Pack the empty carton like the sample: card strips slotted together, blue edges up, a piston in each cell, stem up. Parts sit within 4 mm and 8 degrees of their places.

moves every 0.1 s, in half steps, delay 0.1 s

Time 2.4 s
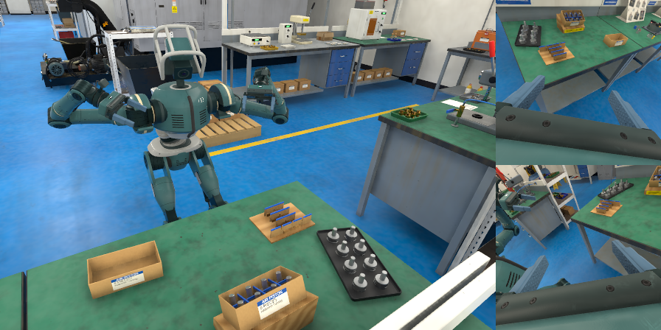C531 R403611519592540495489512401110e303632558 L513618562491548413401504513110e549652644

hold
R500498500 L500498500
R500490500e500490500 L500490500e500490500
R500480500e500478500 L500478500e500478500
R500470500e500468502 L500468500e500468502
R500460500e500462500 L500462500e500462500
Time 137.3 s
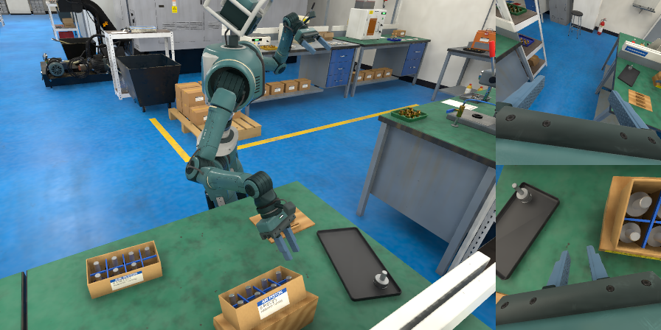C531 R541662401548580465440500420030e466641473 L585563613563548438428504430110e543596691

R608502493500486498500
R608502493498488498500
R608502493498488498500e580480473
R608502495500486498500e587476476
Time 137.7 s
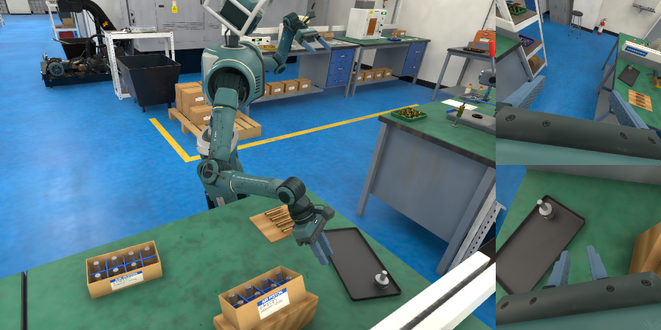C531 R565662399552580469449500414030e482637465 L585563613563548438428504430110e543596691

R608500495500486498500e591470480
R600500494500488498500e587468486
R588500494498490500500e582468493
R570502498498492500500
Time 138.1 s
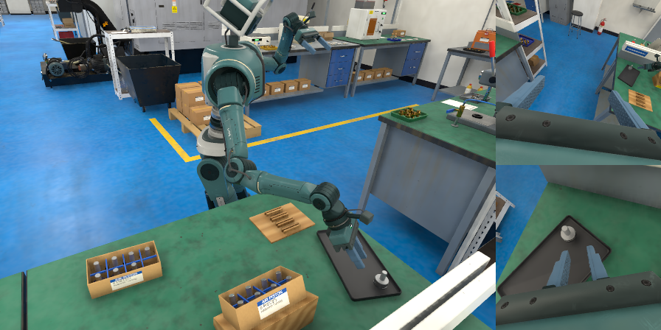C531 R588662397555579474457500410030e502631460 L585563613563548438428504430110e543596691

R548500499500494498500
R528500500500496498500
hold
R502502502
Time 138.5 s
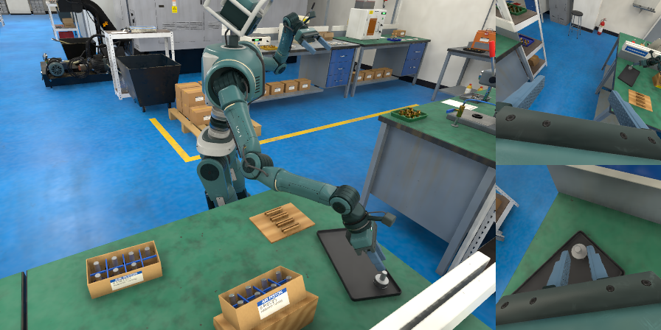C531 R599662396556579476461500408030e513626460 L585563613563548438428504430110e543596691

hold
hold
R510514497
R520530495
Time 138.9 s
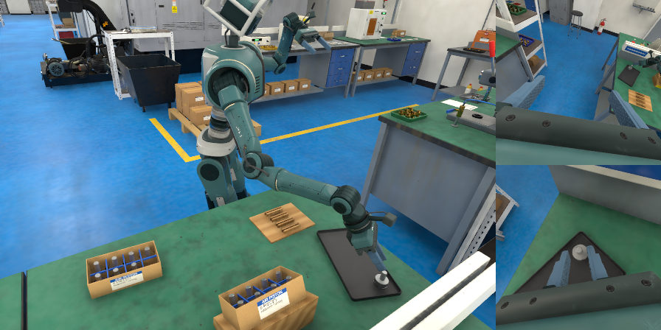C531 R600663396556579476462500408030e513626460 L585563613563548438428504430110e543596691

R520534495
R514530495
R508520497
R502512498
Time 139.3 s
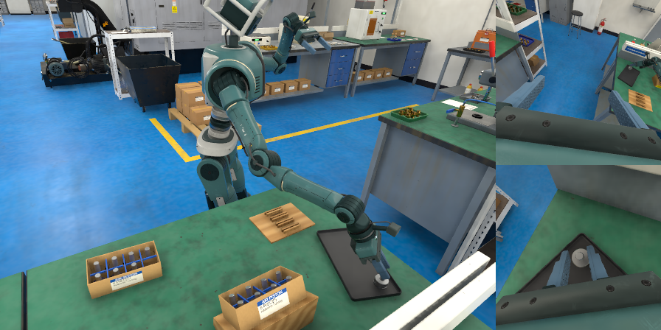C531 R603670395556579476462500408030e518623461 L585563613563548438428504430110e543597691

R500506500
R500502500
R500500500500500500470
hold
hold
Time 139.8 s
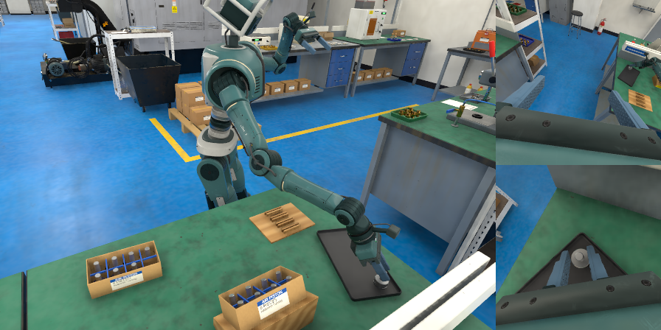C531 R604671395556579476462500408030e519623461 L585563613563548438428504430110e543597691

hold
hold
hold
hold
hold
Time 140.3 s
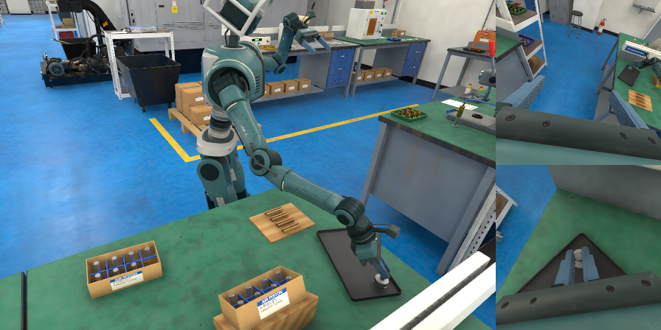C531 R604671395556579476462500408013e519623461 L585563613563548438428504430110e543596691

hold
hold
R500484500
R498462500500502500500
R486434501500506500500
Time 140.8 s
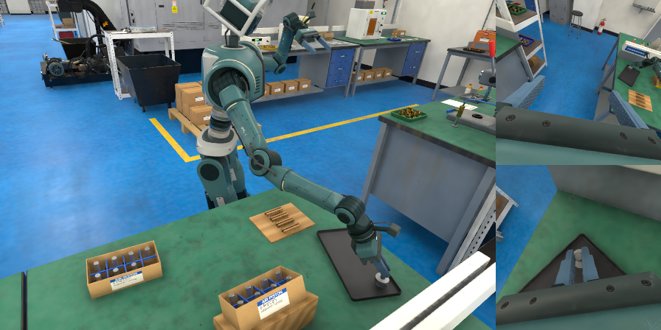C531 R604668395556579476461500408013e519623461 L585563613563548438428504430110e543597691

R470420504500512500500e453504479
R444428508502514500500
R419448511502514500500
R403470512500514500500e406528496
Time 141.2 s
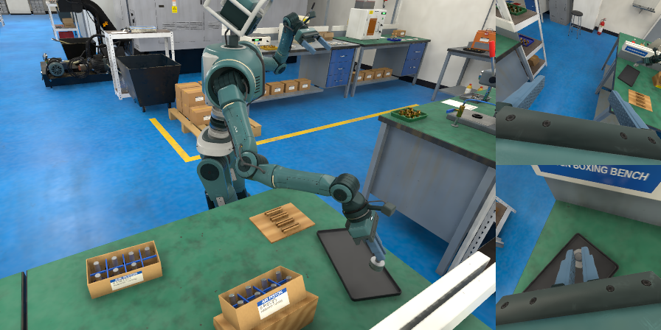C531 R594653396554579471453500412013e509625457 L585563613562548438428504430110e543596691

R397488513500514500500e406532508
R395498513502514500500e409530516
R395500513502512500500e415528523
R392500511500512500500e420528531
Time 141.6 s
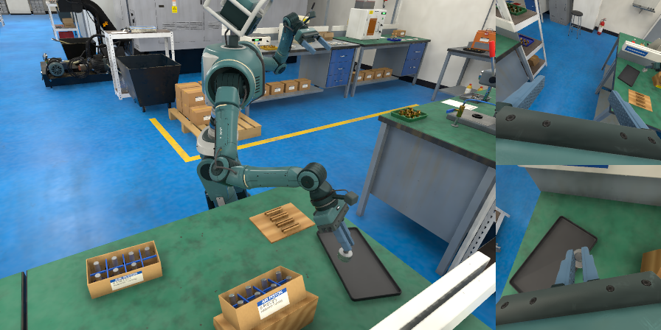C531 R572650400551579466445500417013e488631458 L585563613562548438428504430110e543597691

R392500509500512500500e424526537
R392500509500512502500e430522538
R392500507500514502500
R392502505500514500500
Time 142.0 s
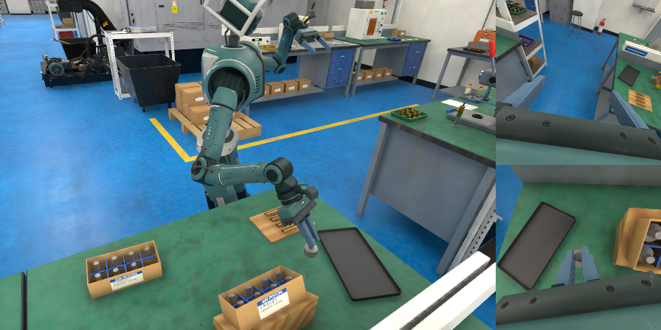C531 R549650402548579462438500422013e471637466 L585563613562548438428504430110e543596691

R390502503500512500500
R390500501500512502500
R392500499500514502500
R392502497500514500500e457506547
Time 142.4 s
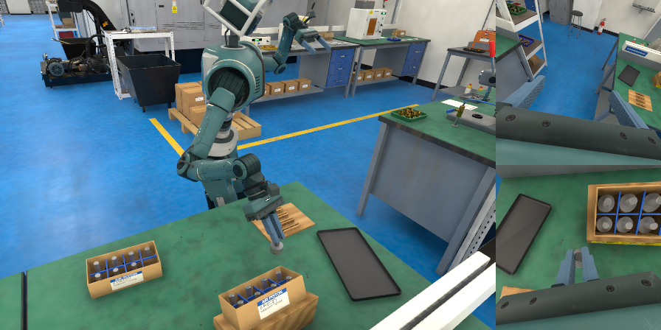C531 R525650403544579457430500428013e457639476 L585563613563548438428504430110e543596691

R391502495500512500500e461504547
R393500495500512500500e460498541
R393500493500512502500e462494536
R393500493500512502500
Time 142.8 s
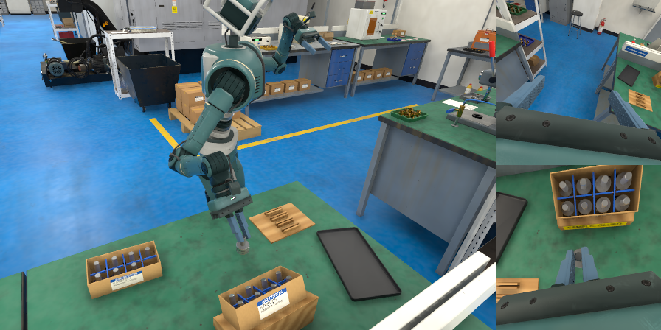C531 R502650402540579453424500435013e448640486 L585563613563548438428504430110e543597691

R393500493500514500500
R393500493500514500500
R393500493500512500500
R393500493500512500500e477490523
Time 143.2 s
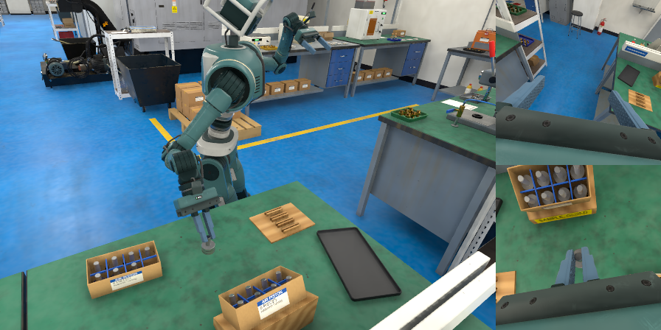C531 R478650401535579450418500443013e440638494 L585563613563548438428504430110e543596691

R393500495500512502500e479490519
R393500495500512502500e481488515
R395500493500512500500e491492509
R407506494500512500500e492494506
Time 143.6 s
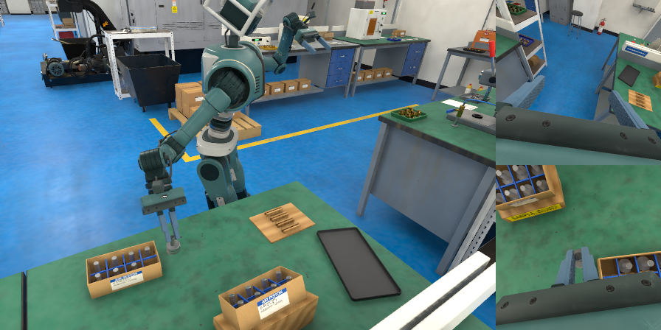C531 R454650399531579447413500450013e435635498 L585563613562548438428504430110e543596691

R424514495500510502500e490494507
R452518497500506502500
R478518499
hold
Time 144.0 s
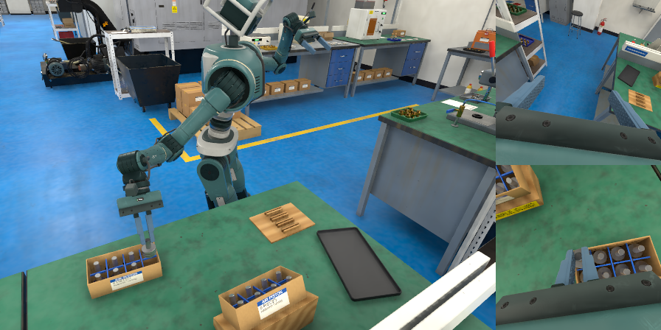C531 R440653399527579445411500455013e433634499 L585563613563548438428504430110e543596691

R500504500
hold
hold
R500514500
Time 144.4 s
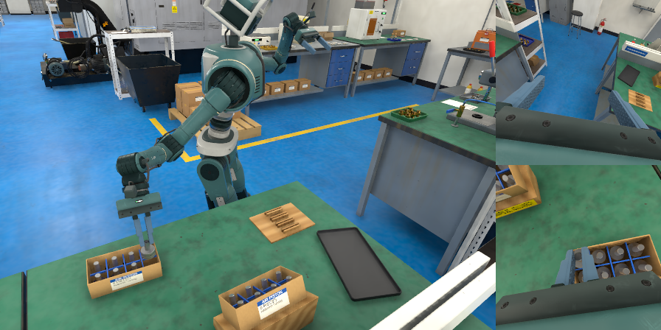C531 R440655399527579445411500455013e433634500 L585563613563548438428504430110e543596691

R502528500500502500500
R504534500
R504532498
R502532498
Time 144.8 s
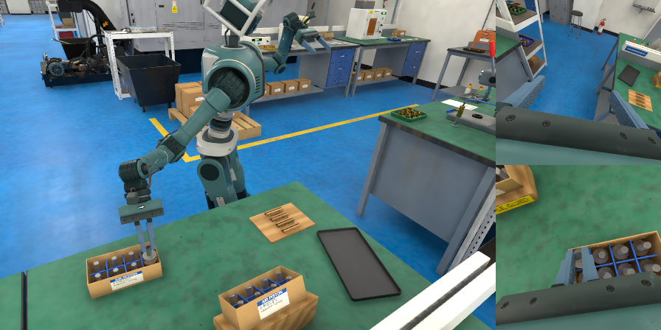C531 R440660398527579445410500456013e435636501 L585563613563548438428504430110e543596691

R502534500
R500536502e514514505
R498534500
R498524500
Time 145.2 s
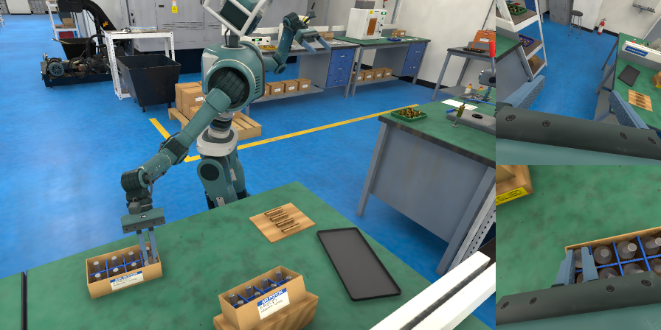C531 R441668398527579445410500456013e437638502 L585563613563548438428504430110e543596691

R500514500
hold
hold
hold
R500500502500500500514
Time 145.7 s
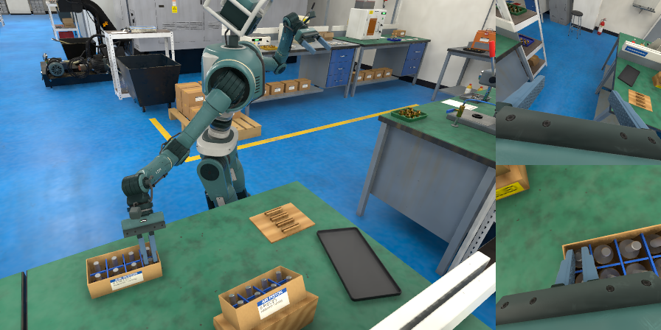C531 R441671398527579445410500456013e438639502 L585563613563548438428504430110e543596691

R500500500500500500505
hold
R500500500
R500488502
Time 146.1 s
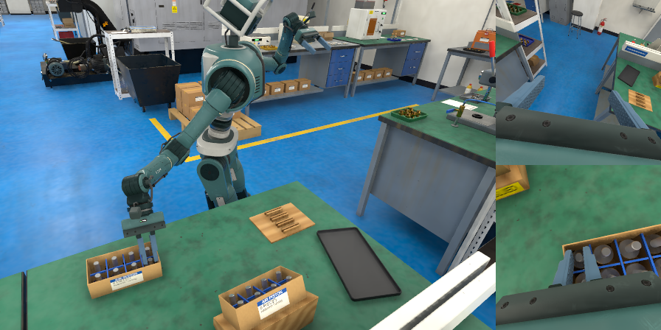C531 R441671398527579445410500456018e438639502 L585563613563548438428504430110e543596691

R500468502
R492444501500500500540
R480424503500500500540e477476491
R462416508500500500540e471470492
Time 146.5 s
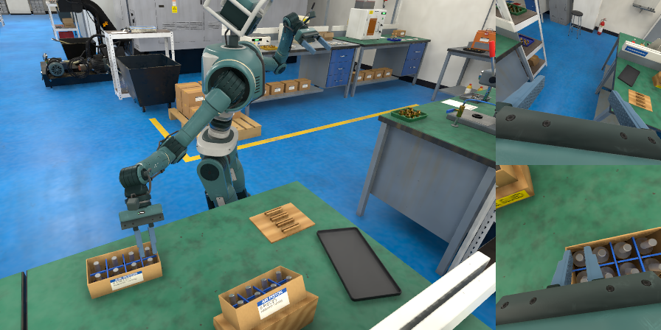C531 R439662399526579445410500456025e436637502 L585563613563548438428504430110e543596691

R445422514500500500540e466464496
R437434514500500500540e466464498
R441444514500500500540e472466498
R455458511500500500533
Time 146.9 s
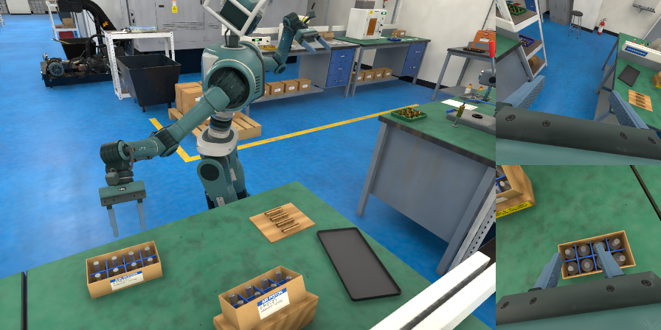C531 R427646401526579445410500456061e429629501 L585563613563548438428504430110e543596691

R470474506
R484486503
hold
hold
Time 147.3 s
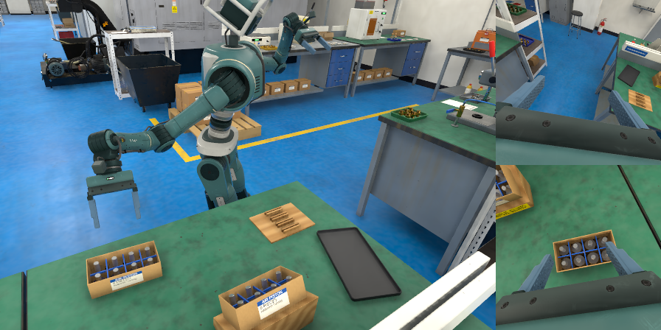C531 R422640403527579445410500456090e425625501 L585563613563548438428504430110e543596691

hold
hold
hold
hold
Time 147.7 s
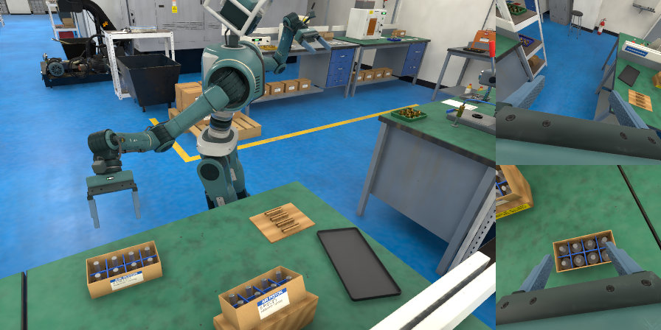C531 R422640403527579445410500456090e425625501 L585563613563548438428504430110e543596691

hold
hold
hold
hold
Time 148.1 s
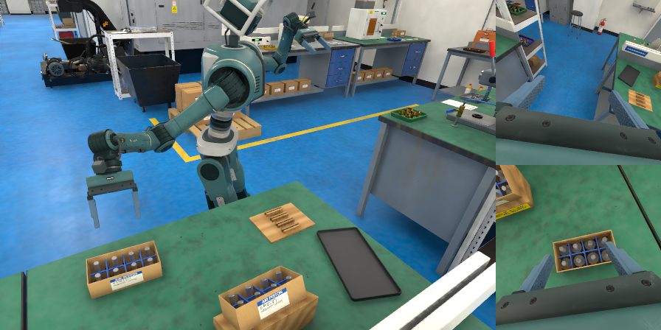C531 R422640403527579445410500456090e425625500 L585563613563548438428504430110e543596691

done
